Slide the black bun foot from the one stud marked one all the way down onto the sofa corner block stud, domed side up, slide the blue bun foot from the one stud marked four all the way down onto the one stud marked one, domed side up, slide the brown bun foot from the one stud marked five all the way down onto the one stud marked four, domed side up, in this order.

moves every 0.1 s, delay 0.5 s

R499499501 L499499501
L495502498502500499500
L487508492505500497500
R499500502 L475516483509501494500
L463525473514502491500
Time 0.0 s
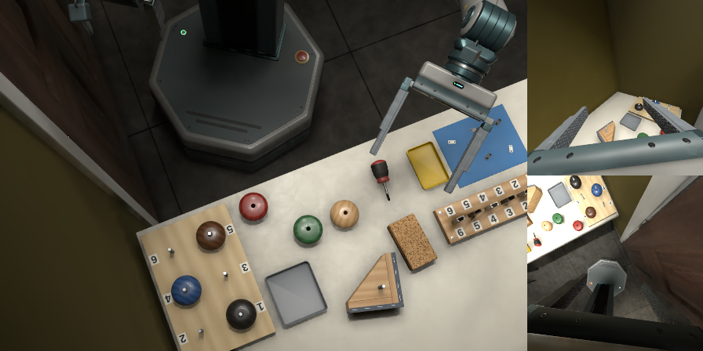C577 R438745379500600500402500520128e397615419 L560760320456533416411499546128e600793440

L455531466517502489500
L451535463520502487500
L451535464520502487500
L452534466520502487500e491475410
R499499502 L454533467519502487495e476482412
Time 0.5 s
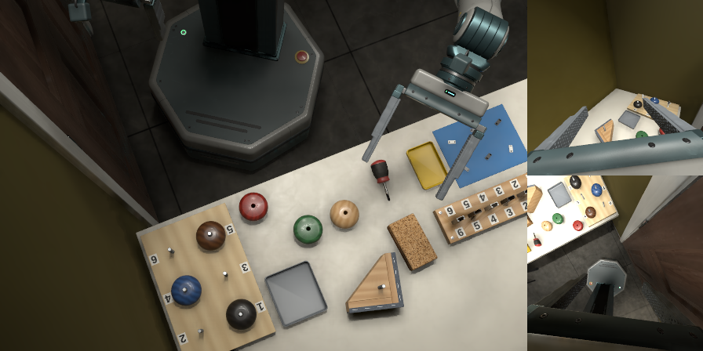C577 R438745379500600500402500520128e397615419 L554764315457541420411499547128e603791431

L453532467519502487500e462489413
L452532466520502487493e451492416
L450532465520502488500e441494420
L450532464520502487491e434492424
L449532465520502487500e433486428
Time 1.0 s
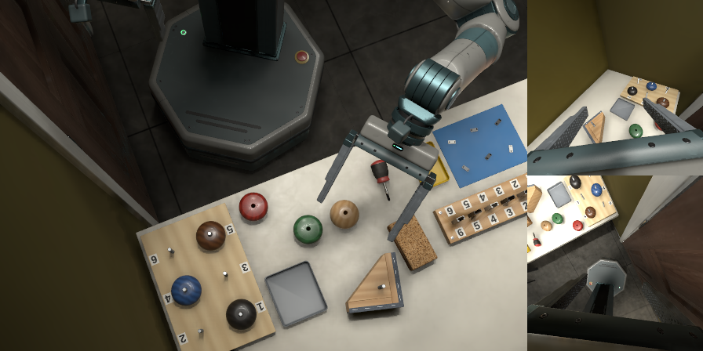C577 R438745379500600500402500520128e397614419 L537777301463565434413500549127e606782404

L449532465520502487490e435476432
L449532466520502487500e439466436
L451534466520502487489e435464442
L453537467519502488500
L456542469517502489500
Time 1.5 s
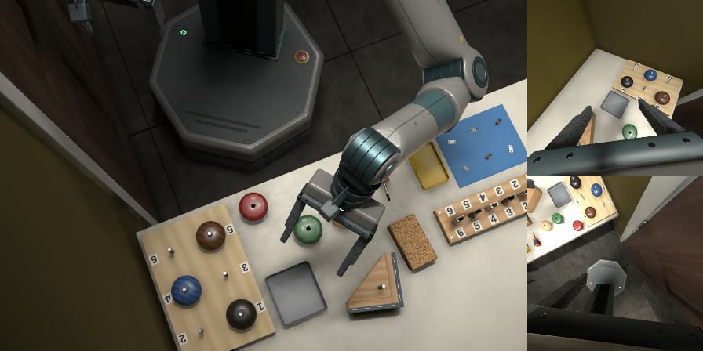C577 R438745379500600500402500520128e397614419 L519791286474586456414501551107e588779372

L460548472515502490500
L465551476512501492500
L473551482509501494500
L480546488505501496500
L487537493503501497500
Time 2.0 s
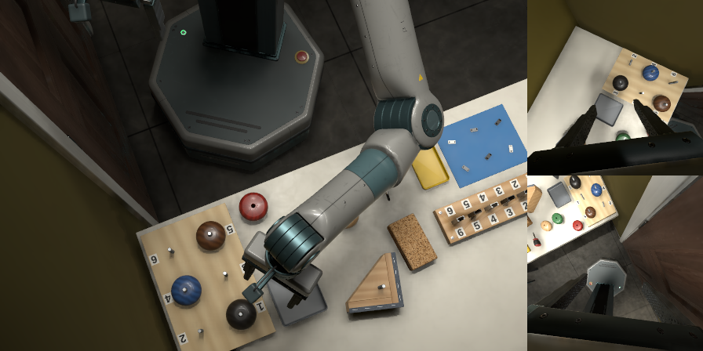C577 R437745379500600500402500520128e397614419 L500805272489598483415500553086e563768346

L492527495
L495517498
L496510499500500500500
hold
hold
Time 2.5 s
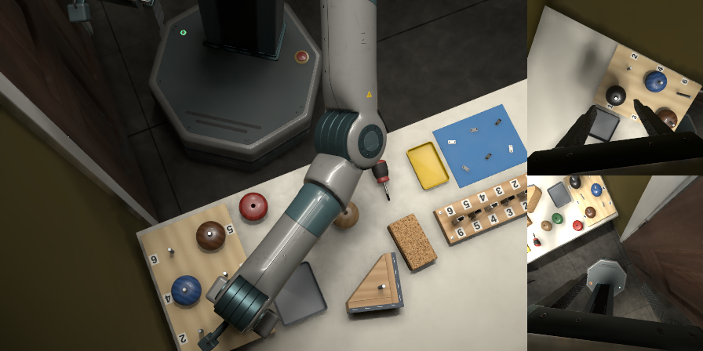C577 R437745379500600500402500520128e397614419 L488826262499600499416500555086e533761336

L499500501
hold
hold
hold
hold
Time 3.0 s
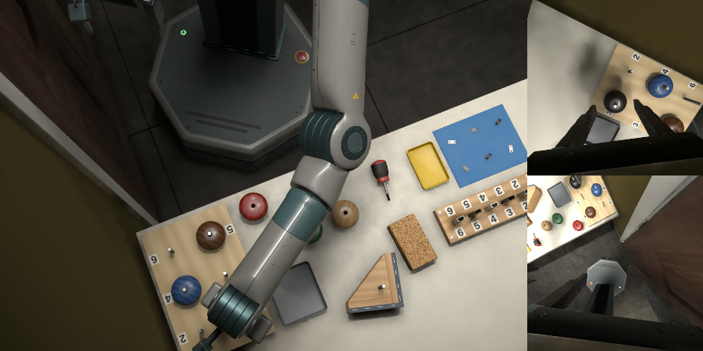C577 R437745379500600500402500520128e397614419 L487831261500600500417500555086e529761336

hold
L500498502
L500497503
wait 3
L500507502500500500497
L500515502
L500524502
L501528502
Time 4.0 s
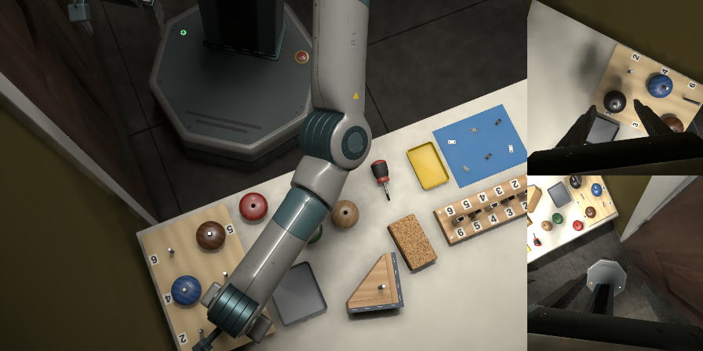C577 R437745379500600500402500520128e397614419 L487831262500600500417500555086e529761336

L501525502
L501519502499500500495
L501511502
hold
hold
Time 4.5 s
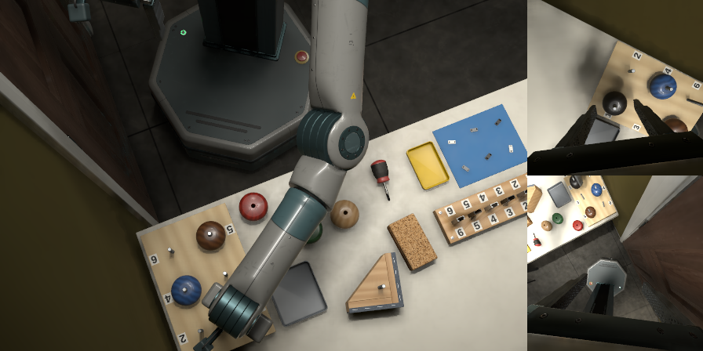C577 R437745379500600500402500520128e397614419 L487836262500600500417499555083e528762336

L500499501500499500460
L500498501500499500460
L499498501500500500490
L499498501500500500490
L500498501500500500490
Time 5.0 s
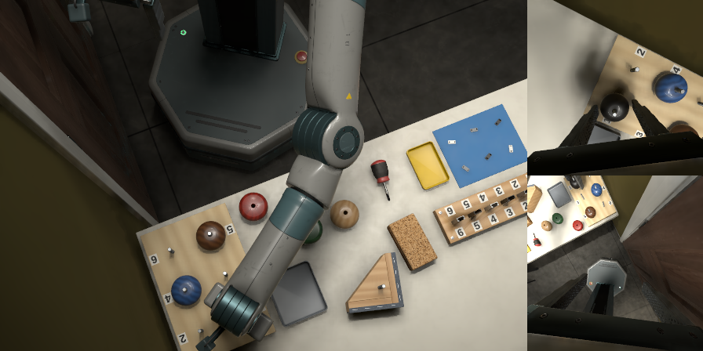C577 R437745379500600500402500520128e397614419 L487842262500600500417500555078e527764338

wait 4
L499493502
L499487502
L500478502
L500470502e505494496
L500463502e504492495
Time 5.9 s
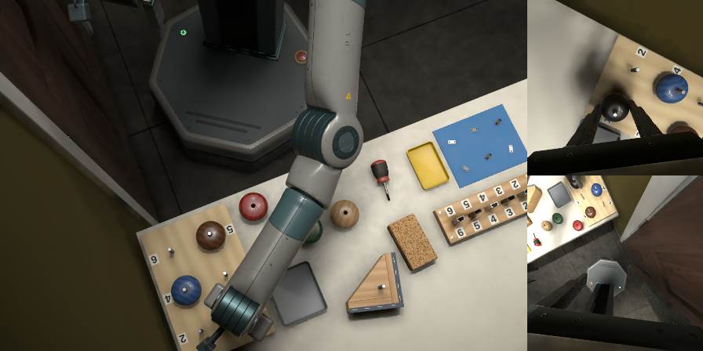C577 R437745379500600500402500520128e397614419 L487842262500600500416500555064e526764337

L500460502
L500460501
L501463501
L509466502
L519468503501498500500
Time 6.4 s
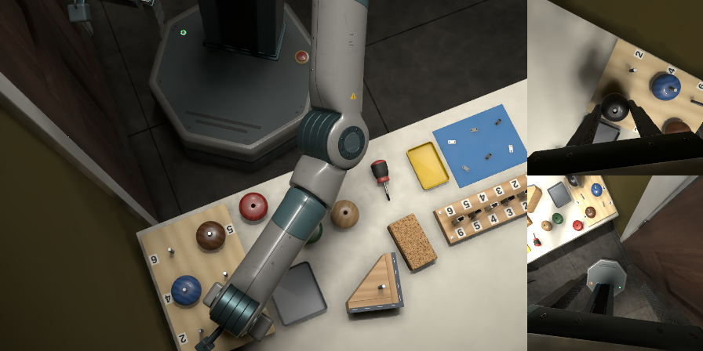C577 R437745379500600500402500520128e397614419 L487836262500600500416500555064e528763337

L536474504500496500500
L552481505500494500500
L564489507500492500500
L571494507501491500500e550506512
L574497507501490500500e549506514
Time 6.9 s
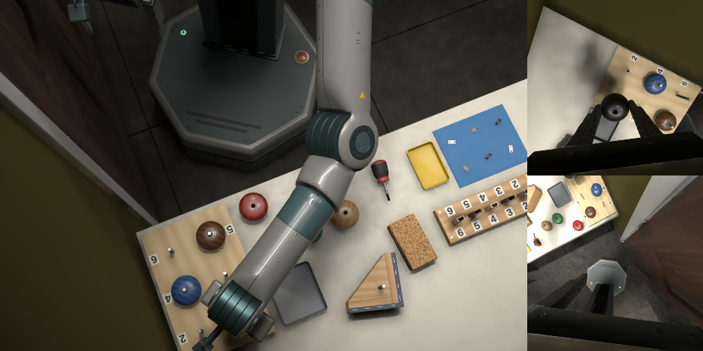C577 R437745379500600500402500520128e397614419 L488822262500600500416500555064e532760335

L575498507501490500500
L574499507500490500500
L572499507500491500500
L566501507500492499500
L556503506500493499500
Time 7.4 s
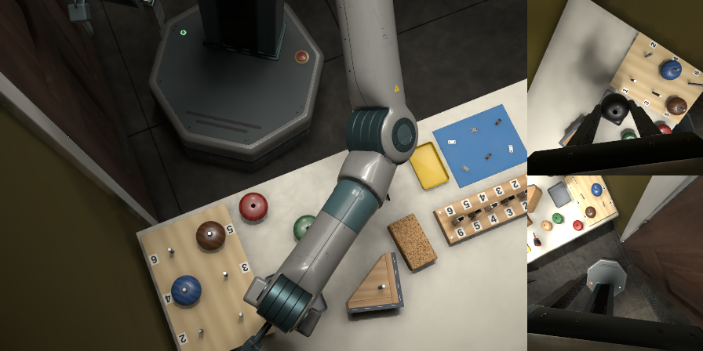C577 R438745379500600500402500520128e397614419 L513816264499600500411499545064e553761339

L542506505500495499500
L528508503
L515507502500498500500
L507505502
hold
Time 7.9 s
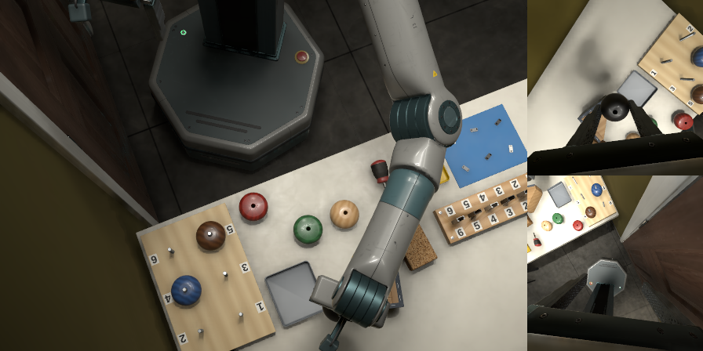C577 R438745379500600500402500520128e397614419 L540817267499600500406499534064e571761346

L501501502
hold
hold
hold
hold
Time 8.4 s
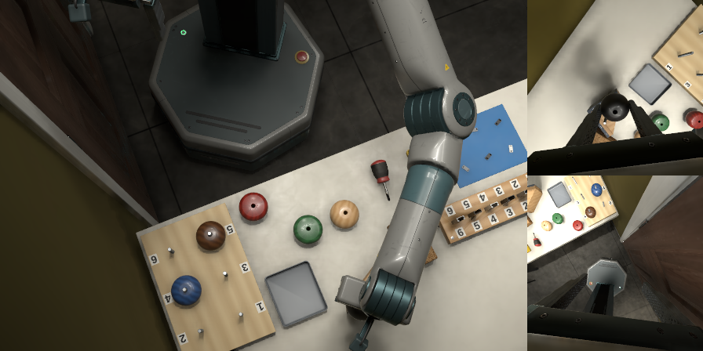C577 R437745379500600500402500520128e397614419 L548820268500600500405499531064e575761348

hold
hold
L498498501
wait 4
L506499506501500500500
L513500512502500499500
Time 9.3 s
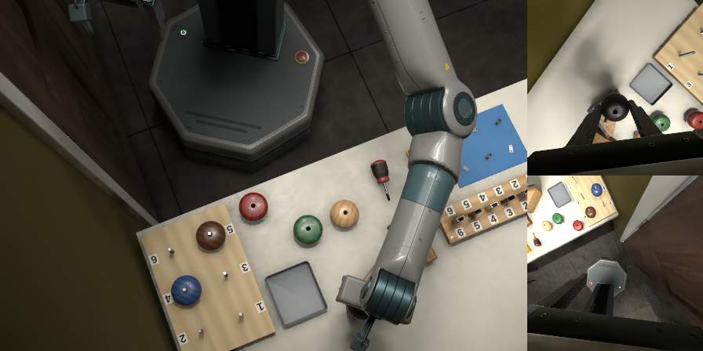C577 R438745379500600500402500520128e397614419 L548820268499600500405499531064e575761348

L522500519504500498500
L526501522505500498500e513502509
L526500521505500498500
L521500518504500499500
L514500513503500499500
L509499509
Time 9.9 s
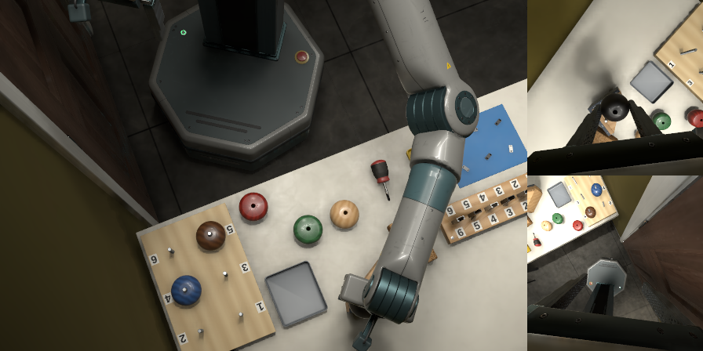C577 R437745379500600500402500520128e397614419 L550820269500600501405500531064e576761349

hold
L502498503
hold
hold
hold
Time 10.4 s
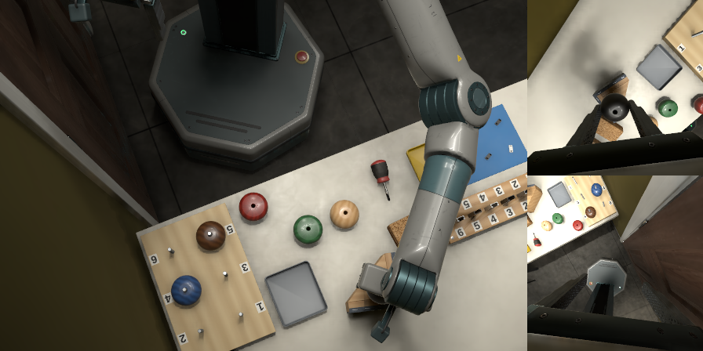C577 R438745379500600500402500520128e397614419 L559821276502600507405499531064e582762353

L499500502
L500502502
L500504502
L500506501
L499508501
L499511501
L499515501
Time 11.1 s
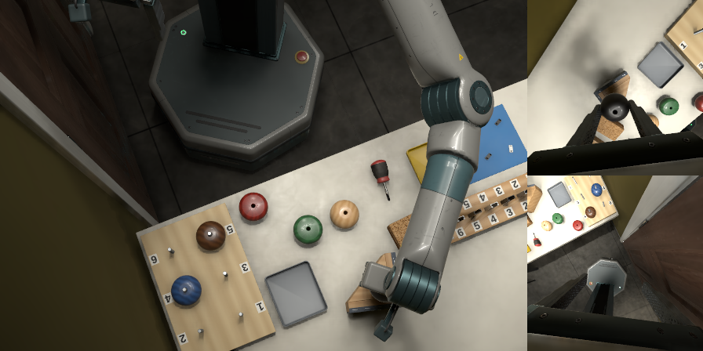C577 R438745379500600500402500520128e397614419 L560821277502600508405499531064e582761353

L499518501
L499520501
L499520502
L499517501
L500514502
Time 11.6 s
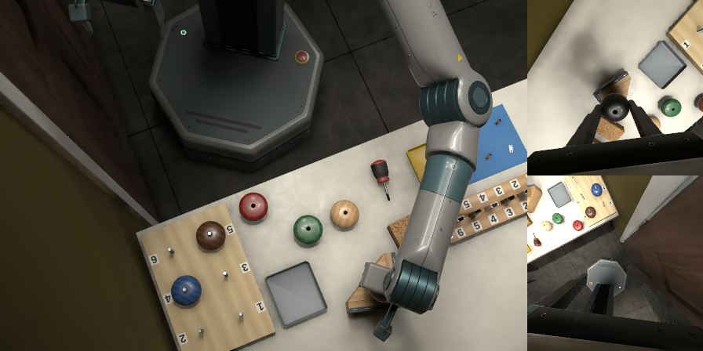C577 R438745379500600500402500520128e397614419 L560824277502600508405499531064e582762354

L500509501
L499506502
hold
hold
hold
